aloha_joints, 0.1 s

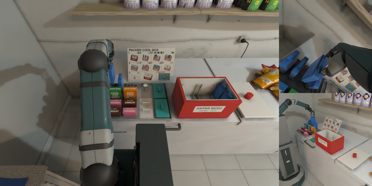R joints 84 47 68 27 7, 159 -721 276, 8 0 -100, 1 -100 0, 21, tips 16 22 124, 16 70 125, 6 44 65. Torso joints 755. Base. Head -90 48. Camera -60 94 865, 0 -67 -74, -100 0 0
[1.461, 0.826, 1.188, 0.478, 0.125, 0.21, 0.016, 0.022, 0.124, 0.016, 0.070, 0.125, 0.006, 0.044, 0.065, 0.755, 0.000, 0.000, 0.000, -1.570, 0.839]

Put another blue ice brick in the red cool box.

[1.462, 0.756, 1.172, 0.566, 0.124, 0.06, 0.018, 0.044, 0.118, 0.019, 0.047, 0.118, 0.006, 0.044, 0.063, 0.755, 0.000, 0.000, 0.000, -1.570, 0.839]
